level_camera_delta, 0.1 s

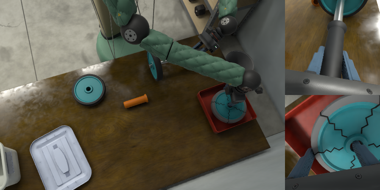R 445 982 318, 0 100 0, 6 0 -100, 79. L 283 963 539, -70 56 -45, -30 34 89, 34. Base. Camera 1039, 2 95 31, 100 -2 0

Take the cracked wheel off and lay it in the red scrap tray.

R500523499499500500499 L500500500500500500490 B500500500
